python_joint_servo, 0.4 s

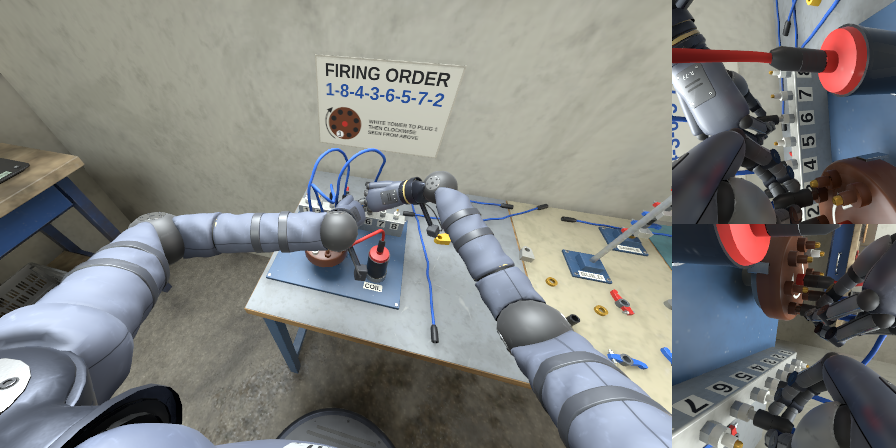R joints 52 5 -39 59 72 -59 -118, 689 53 130, 71 33 -63, -49 87 -10, 10, tips 15 33 125, 24 58 125, 6 57 125, -10 43 56, -22 42 51. L joints 61 32 -81 110 11 -84 24, 576 127 138, 42 57 -71, -79 61 3, 9, tips 15 -34 124, 24 -57 126, 6 -59 125, -10 -43 56, -22 -42 51. Torso joints 710. Base. Camera 125 19 640, 65 16 -74, 24 -97 0
right.servo_j([0.900, 0.082, -0.677, 1.025, 1.257, -1.026, -2.052])
right.gripper.move(0.010)
right.move_thumb(0.015, 0.033, 0.125)
right.move_index(0.024, 0.058, 0.125)
right.move_middle(0.006, 0.057, 0.125)
right.move_ring(-0.010, 0.043, 0.056)
right.move_little(-0.022, 0.042, 0.051)
left.servo_j([1.062, 0.565, -1.418, 1.918, 0.188, -1.458, 0.414])
left.gripper.move(0.009)
left.move_thumb(0.015, -0.034, 0.124)
left.move_index(0.024, -0.057, 0.126)
left.move_middle(0.006, -0.059, 0.125)
left.move_ring(-0.010, -0.043, 0.056)
left.move_little(-0.022, -0.042, 0.051)
torso.move(0.710)
base.move(0.000, 0.000, 0.000)

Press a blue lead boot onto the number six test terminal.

right.servo_j([0.929, 0.035, -0.652, 0.849, 1.315, -1.027, -2.163])
right.gripper.move(0.000)
right.move_thumb(0.020, 0.073, 0.103)
right.move_index(0.020, 0.040, 0.117)
right.move_middle(0.004, 0.038, 0.114)
right.move_ring(-0.011, 0.043, 0.056)
right.move_little(-0.022, 0.042, 0.052)
left.servo_j([1.014, 0.601, -1.422, 1.896, 0.150, -1.371, 0.448])
left.gripper.move(0.000)
left.move_thumb(0.021, -0.074, 0.103)
left.move_index(0.020, -0.036, 0.116)
left.move_middle(0.004, -0.038, 0.114)
left.move_little(-0.021, -0.041, 0.051)
